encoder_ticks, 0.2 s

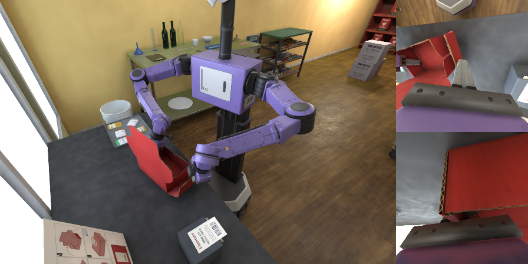R joints 80 39 72 109 -115 -82 113, 517 -127 25, 50 -8 -86, 7 100 -5, 15. L joints 96 52 73 89 -40 -86 24, 527 214 135, -11 -35 -93, 50 79 -36, 0. Torso joints 765. Base. Camera 908 563 763, -60 -52 -61, -65 76 -2
2954,2487,2864,3292,738,1111,3335,15,3142,2639,2881,3063,1596,1075,2321,0,765,0,0,2048

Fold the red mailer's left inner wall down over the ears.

2942,2480,2854,3275,710,1117,3341,13,3066,2659,2873,3045,1575,1208,2396,0,764,0,0,2048
